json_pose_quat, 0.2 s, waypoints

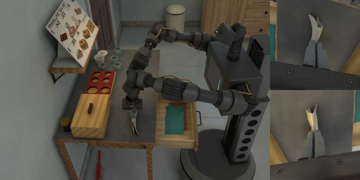R 589 -64 884, 1 0 -100, -99 17 -1, 2. L 617 93 884, 0 0 -100, 99 -17 0, 2. Base. Camera 638 1167 2083, -3 -73 -68, -99 10 -6
{"right": {"position": [0.589, -0.064, 0.884], "rotation": [0.002, -0.644, 0.765, -0.002], "gripper": 0.002}, "left": {"position": [0.617, 0.093, 0.884], "rotation": [0.001, 0.765, 0.644, 0.002], "gripper": 0.002}, "base": [0.000, 0.000, 0.000]}

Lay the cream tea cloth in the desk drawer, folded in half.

{"right": {"position": [0.565, -0.068, 0.897], "rotation": [-0.002, -0.644, 0.765, 0.001], "gripper": 0.005}, "left": {"position": [0.593, 0.091, 0.897], "rotation": [0.000, 0.767, 0.642, 0.000], "gripper": 0.004}, "base": [0.000, 0.000, -0.002]}
